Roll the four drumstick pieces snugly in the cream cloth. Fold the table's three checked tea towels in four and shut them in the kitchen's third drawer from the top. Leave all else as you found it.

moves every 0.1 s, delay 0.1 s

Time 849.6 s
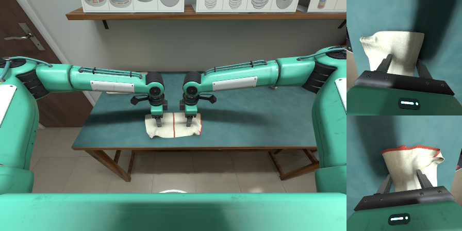C551 R516628346500600500501500400070e603546322 L481628345500600499498501600070e392552325 E500550

R500498505 L500499505
R500498506500500500510 L500499506500500500510
R500499507 L500499507
R499499507 L500499507
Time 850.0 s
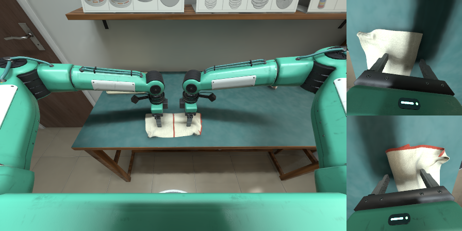C551 R516628348500600499501499400090e602547323 L481628348500600500498500600090e393553325 E500550

R499499505 L500498505
R500499504 L499498504
R500499503 L499499504
R500498503 L500499504
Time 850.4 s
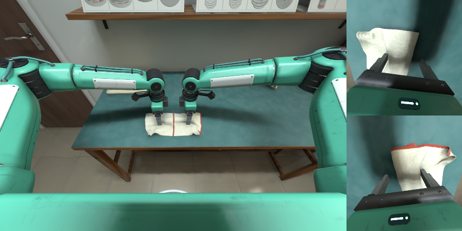C551 R516628351500600499501499400090e602547323 L481628351500600500498500600090e393553325 E500550

R500498503 L500499503
R500497503e497497501 L500497503
R500496503501500500500 L500496503
R500496503 L500496503
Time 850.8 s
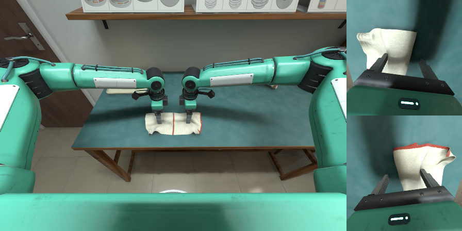C551 R516627352500600499501499400090e601546323 L481627352500600500498500600090e394553325 E500550

R500497503 L500497503
R500497504 L500497504
R500497504 L500497504
R500497504 L500497504
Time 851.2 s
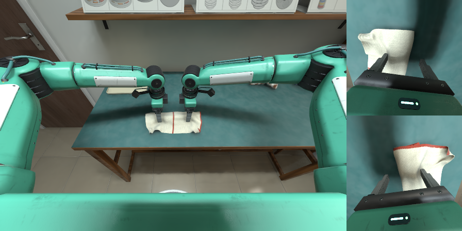C551 R516626354500600500501500400090e601546323 L481626354500600500498500600090e394552326 E500550

R500497505 L500497504
R500498505 L500497505
R500498505 L500498505
R500498504 L500499504
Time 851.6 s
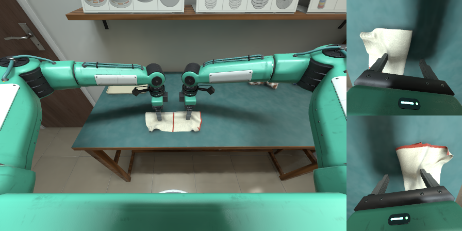C551 R516626356500600500501500400090e600546323 L481625356500600500498500600090e395552326 E500550

R500499502 L500499502
hold
hold
hold
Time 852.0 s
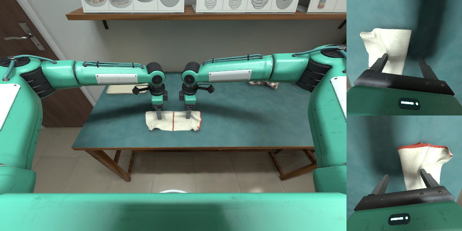C551 R516625358500600500501500400090e600546324 L481625357500600499498501600090e395552326 E500550

hold
hold
R500500501 L500500501e503497501
R500501502 L500501502e503497501
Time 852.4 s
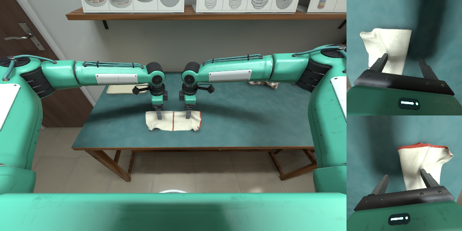C551 R516625358500600500501500400090e600546324 L481625357500600500498501600090e395552326 E500550

L500501502e502501501
hold
hold
hold
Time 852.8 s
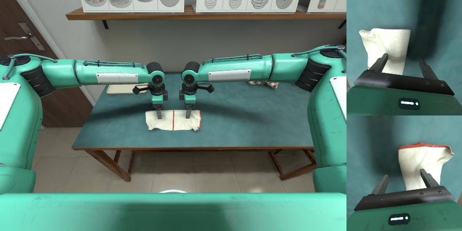C551 R516626358500600500501500400090e600546324 L481626358500600500498500600090e395552326 E500550

R500500500
R500500503 L499499503
R500500506 L499499506
R500500507 L500500507
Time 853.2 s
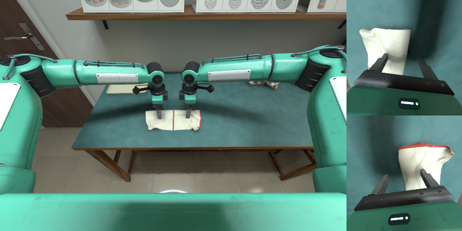C551 R516625359500600500501500400090e599546324 L481625359500600500498500600090e395552326 E500550

R500500507 L500500507
R500500507 L500500508
R499500508 L500501508
R499500508 L500501508
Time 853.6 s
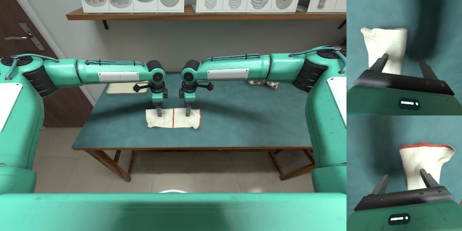C551 R516625362500600499501499400090e598547325 L481625362500600499498501600090e397552327 E500550

R500500507 L500501507
R500500505
hold
L500501500
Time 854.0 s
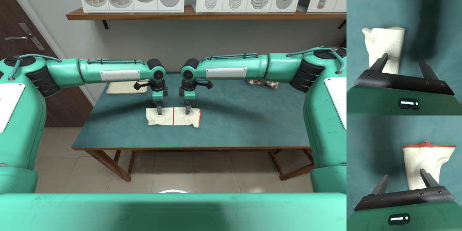C551 R516626365500600499501499400090e598547325 L481625365500600499498501600090e397552327 E500550

R500500499
hold
R500500500 L500501500
R500500504 L500501504
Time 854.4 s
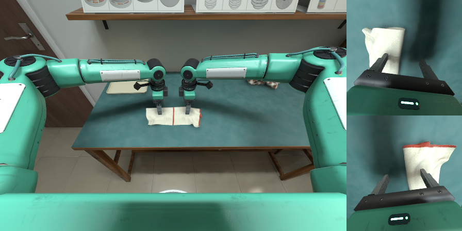C551 R516626365500600500501500400090e598547325 L481625365500600499498501600090e397552327 E500550

R500500509e495500502 L500501509
R500500512e492499503 L500501512
R500501512 L500501512
R500501511 L500501511
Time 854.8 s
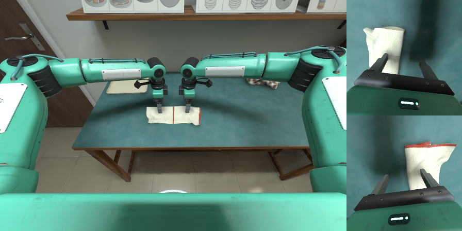C551 R516625369500600499501499400090e596547326 L481625369500600499498501600090e399553328 E500550

R500501511 L500501510
R500501507 L500501507
hold
hold
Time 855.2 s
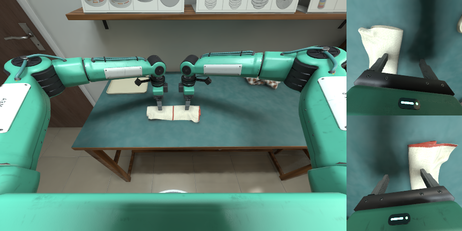C551 R516625372500600499501499400090e594548326 L481625372500600499498501600090e400553328 E500550

hold
R500500505 L500501504
R500500510 L500501509
R500501512 L500501511
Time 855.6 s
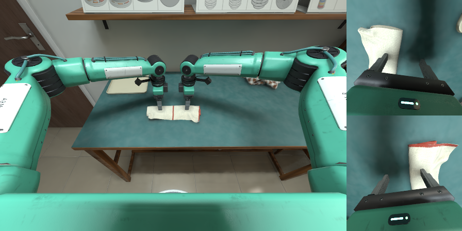C551 R516625374500600499501499400090e594548327 L481625374500600499498501600090e401554329 E500550

R500500511 L500501511
R500500511 L500501512e508501503
R500501511 L500501511e508500503
L500501507
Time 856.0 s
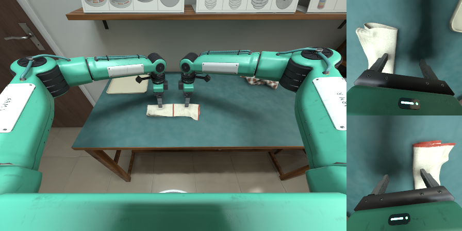C551 R516626379500600499501499400090e591549327 L481626379500600499498501600090e403554329 E500550

R500500502
hold
hold
hold
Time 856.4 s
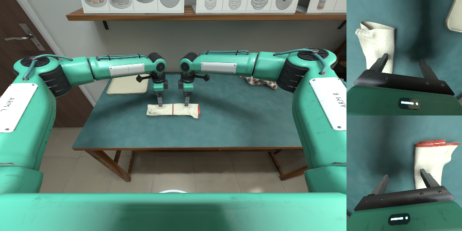C551 R516626380500600499501499400090e591549328 L481626380500600499498501600090e404554329 E500550

hold
R500495499 L500495499
R500490497501500500485 L500491497501500500485
R500489489 L500490489
R500491479500500500473 L501492479501500500475
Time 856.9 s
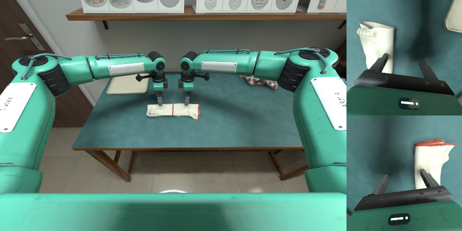C551 R516624379500600500501500400076e592548327 L481624379500600500498500600076e402553329 E500550

R501494474 L501493474
R500495473500500500485e510494495 L500494473500500500485e491493496
R500497471e510494495 L500497471
R500500468500500500486e511497495 L501500468499500500486
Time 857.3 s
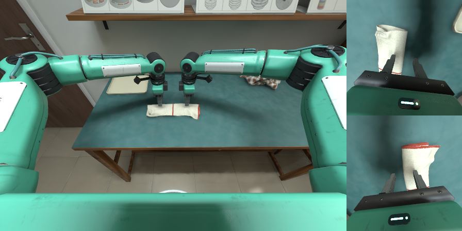C551 R516621369500600500501500400045e597544325 L481621368500600500498500600045e398549327 E500550

R501502467e509498496 L501501467
R501503469 L501502469
R500506478 L500506478
R500510489 L500510488
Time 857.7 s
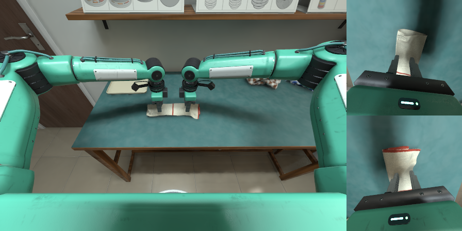C551 R516622356500600501501501400030e601544323 L481622356500600500498500600031e394549325 E500550

R500510496 L500510496
R500507498 L500507499
L500503499
hold
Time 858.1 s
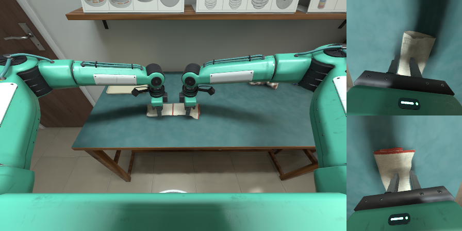C551 R516625355500600501501501400031e601545323 L481625354500600500498500600030e394551326 E500550

hold
hold
R500502504 L500501504
R500502509 L500501509
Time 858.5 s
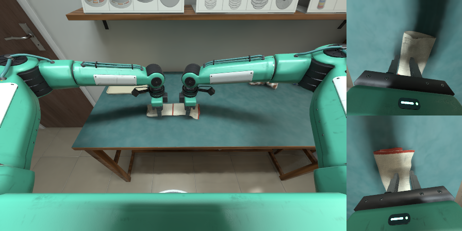C551 R516625355500600501501501400031e601545323 L481625355500600500498500600030e394551326 E500550

R500502511 L500501511
R500502511 L500501511
R500502511 L500501511
R500502511 L500501511
